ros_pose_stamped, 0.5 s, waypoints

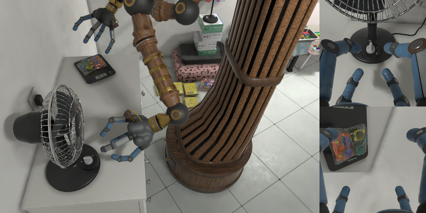R 694 -215 943, 63 35 -70, 78 -38 51, 180, tips 0 -100 179, 99 0 179, 0 99 179, -100 0 179. L 571 434 896, 89 8 -45, 38 -68 63, 72, tips 0 46 179, 46 0 179, 0 -46 179, -45 0 179. Camera 436 960 1671, -6 -67 -74, -100 9 1
right_pose: {position: {x: 0.6942, y: -0.2148, z: 0.9426}, orientation: {x: 0.735, y: 0.555, z: 0.385, w: 0.053}}
right_gripper: {position: 0.1796}
right_thumb: {thumb_x: 0.0000, thumb_y: -0.1002, thumb_z: 0.1787}
right_index: {index_x: 0.0991, index_y: 0.0000, index_z: 0.1790}
right_middle: {middle_x: 0.0000, middle_y: 0.0990, middle_z: 0.1791}
right_ring: {ring_x: -0.0997, ring_y: -0.0003, ring_z: 0.1787}
left_pose: {position: {x: 0.5715, y: 0.4338, z: 0.8957}, orientation: {x: 0.771, y: 0.361, z: 0.494, w: 0.179}}
left_gripper: {position: 0.0716}
left_thumb: {thumb_x: 0.0000, thumb_y: 0.0456, thumb_z: 0.1788}
left_index: {index_x: 0.0456, index_y: -0.0003, index_z: 0.1789}
left_middle: {middle_x: -0.0002, middle_y: -0.0455, middle_z: 0.1787}
left_ring: {ring_x: -0.0454, ring_y: -0.0003, ring_z: 0.1790}

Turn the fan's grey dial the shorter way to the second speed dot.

right_pose: {position: {x: 0.6498, y: -0.2927, z: 0.9677}, orientation: {x: 0.735, y: 0.555, z: 0.387, w: 0.051}}
right_gripper: {position: 0.1803}
right_thumb: {thumb_x: 0.0000, thumb_y: -0.1001, thumb_z: 0.1788}
right_index: {index_x: 0.0988, index_y: 0.0000, index_z: 0.1790}
right_middle: {middle_x: 0.0000, middle_y: 0.0988, middle_z: 0.1790}
right_ring: {ring_x: -0.1002, ring_y: -0.0001, ring_z: 0.1788}
left_pose: {position: {x: 0.5919, y: 0.4153, z: 0.8887}, orientation: {x: 0.746, y: 0.383, z: 0.519, w: 0.168}}
left_gripper: {position: 0.0722}
left_thumb: {thumb_x: 0.0000, thumb_y: 0.0464, thumb_z: 0.1782}
left_index: {index_x: 0.0452, index_y: -0.0003, index_z: 0.1789}
left_middle: {middle_x: -0.0002, middle_y: -0.0463, middle_z: 0.1793}
left_ring: {ring_x: -0.0458, ring_y: -0.0003, ring_z: 0.1791}
